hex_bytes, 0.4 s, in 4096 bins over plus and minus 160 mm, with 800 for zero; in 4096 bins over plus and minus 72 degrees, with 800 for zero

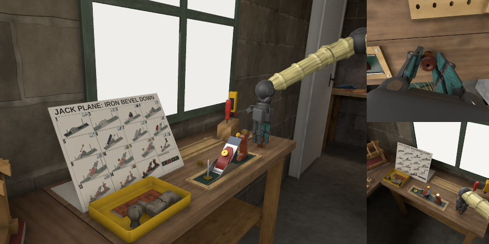R 371 385 1188, 1 100 0, 87 0 49, 33. Base. Camera 426, 1 26 97, 100 -3 0

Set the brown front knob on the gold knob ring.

7FA8017AD800800800CA6800800800
